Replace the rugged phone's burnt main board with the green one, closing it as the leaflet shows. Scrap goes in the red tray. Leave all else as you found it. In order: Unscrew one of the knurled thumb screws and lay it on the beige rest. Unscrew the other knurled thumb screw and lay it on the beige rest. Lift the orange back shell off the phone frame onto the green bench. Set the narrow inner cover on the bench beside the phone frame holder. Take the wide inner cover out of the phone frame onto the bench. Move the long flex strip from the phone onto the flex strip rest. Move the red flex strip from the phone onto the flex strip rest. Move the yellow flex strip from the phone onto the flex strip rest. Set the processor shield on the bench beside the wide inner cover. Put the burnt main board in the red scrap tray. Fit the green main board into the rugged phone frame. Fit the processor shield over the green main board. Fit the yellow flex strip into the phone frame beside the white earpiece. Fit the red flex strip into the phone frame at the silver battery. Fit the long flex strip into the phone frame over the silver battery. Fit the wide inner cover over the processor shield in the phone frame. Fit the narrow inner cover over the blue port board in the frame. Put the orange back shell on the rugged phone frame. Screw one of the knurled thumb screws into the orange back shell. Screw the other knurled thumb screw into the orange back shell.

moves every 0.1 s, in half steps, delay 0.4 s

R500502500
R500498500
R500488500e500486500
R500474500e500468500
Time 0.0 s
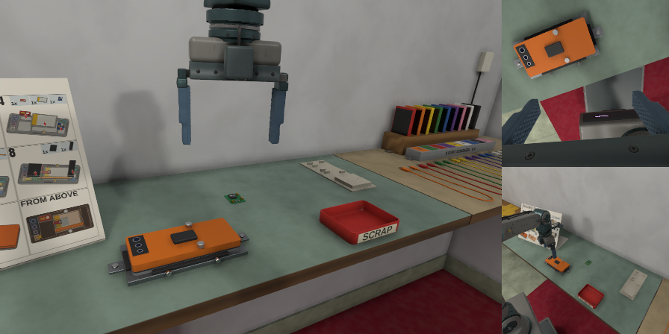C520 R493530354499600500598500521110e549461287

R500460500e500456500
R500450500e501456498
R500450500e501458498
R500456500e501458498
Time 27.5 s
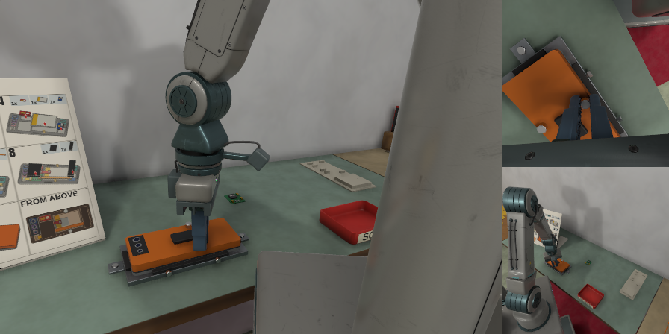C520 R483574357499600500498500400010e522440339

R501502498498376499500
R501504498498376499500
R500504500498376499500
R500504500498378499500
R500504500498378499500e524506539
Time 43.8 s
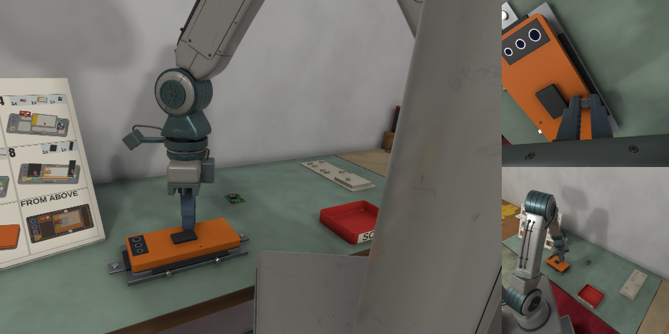C520 R475574371500600500472500596010e525446356

R502508501498378499500e526514535
R502508501498376499500e525518537
R502508501498376499500e528522541
R502508501496378498500e529526543
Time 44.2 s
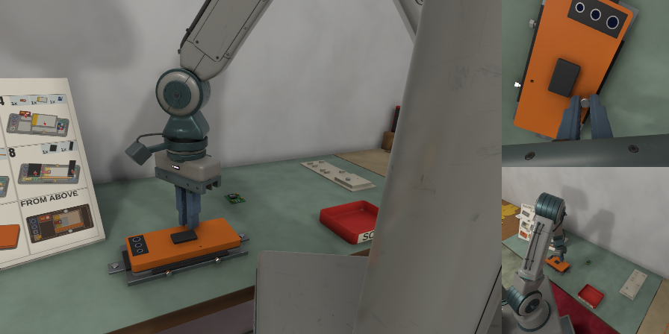C520 R475574371500600501408500539010e530449364

R502508501496378498500e528528545
R502508501498382499500e527530543
R502508501498400499500
R502508501498422499500
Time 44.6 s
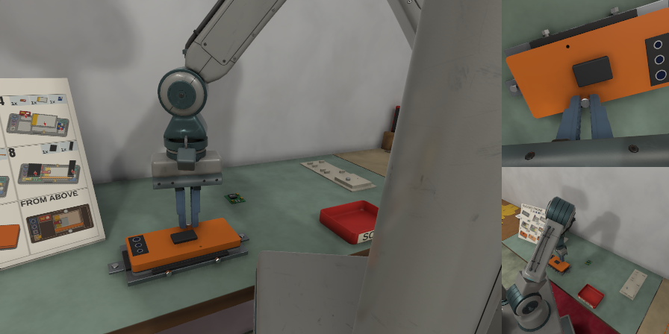C520 R474574371500600500412500452010e536453372

R504508502498456499500
R504508502500484500510
R504508502501500498506
R502506501501510498500
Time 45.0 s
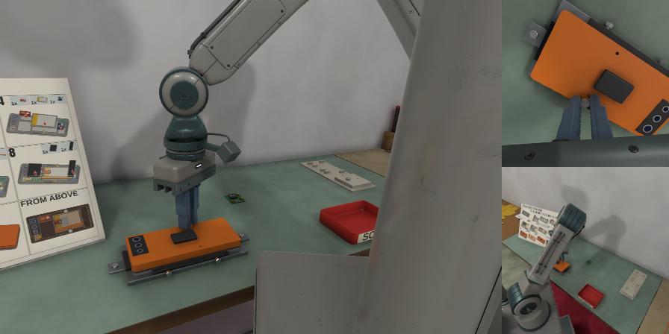C520 R474574371500600500467500405010e540459380

R501498498500550500500
R501494498500596500500
R501496498500618500500
R498500499502622501500
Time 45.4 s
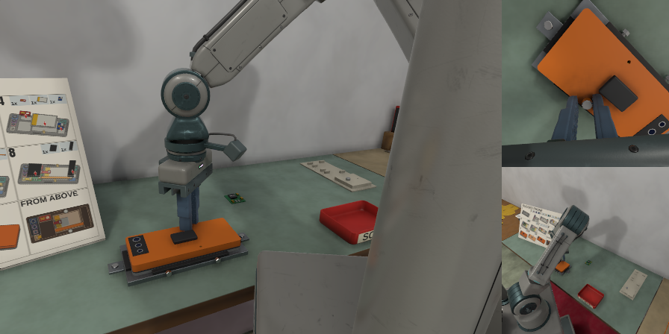C520 R475574372500600500472500404016e541459380

R500502500502624501500
R500500500502624501500
R500500500500622500500
R500502500500622500500
